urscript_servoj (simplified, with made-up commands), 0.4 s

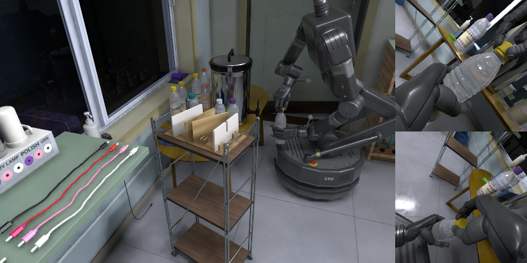R joints 39 19 -85 128 -2 -82 44, 263 71 544, 0 1 -100, 68 73 0, 16, tips 20 32 123, 23 60 124, 7 67 125, -10 43 56, -22 42 51. L joints -8 6 -38 62 34 64 57, 291 47 419, 74 -67 -3, -67 -74 -5, 30, tips 15 -17 125, 24 -74 129, 4 -51 116, -11 -50 116, -27 -88 109. Torso joints 97. Base. Camera 534 1560 1278, 13 -85 -51, -99 -12 -6
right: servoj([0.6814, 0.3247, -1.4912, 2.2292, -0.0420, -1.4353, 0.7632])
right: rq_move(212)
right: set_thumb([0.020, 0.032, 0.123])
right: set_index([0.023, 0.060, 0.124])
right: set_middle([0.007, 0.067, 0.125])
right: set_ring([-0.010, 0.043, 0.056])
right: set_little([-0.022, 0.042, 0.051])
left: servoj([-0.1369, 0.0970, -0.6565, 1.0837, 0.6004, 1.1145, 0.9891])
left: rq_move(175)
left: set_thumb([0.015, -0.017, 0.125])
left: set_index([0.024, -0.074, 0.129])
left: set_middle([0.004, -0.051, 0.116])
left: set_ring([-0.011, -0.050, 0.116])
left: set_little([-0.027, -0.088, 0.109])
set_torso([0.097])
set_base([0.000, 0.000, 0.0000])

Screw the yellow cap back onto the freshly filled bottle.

right: servoj([0.6960, 0.3348, -1.4909, 2.2315, -0.0104, -1.4153, 0.7362])
right: rq_move(255)
right: set_thumb([0.019, 0.060, 0.112])
right: set_index([0.021, 0.048, 0.120])
right: set_middle([0.006, 0.048, 0.118])
right: set_little([-0.021, 0.041, 0.051])
left: servoj([-0.1430, 0.0994, -0.6544, 1.0957, 0.6038, 1.1009, 0.9833])
left: rq_move(211)
left: set_thumb([0.017, -0.024, 0.125])
left: set_index([0.024, -0.073, 0.128])
left: set_middle([0.005, -0.047, 0.113])
left: set_ring([-0.011, -0.046, 0.114])
left: set_little([-0.027, -0.089, 0.110])
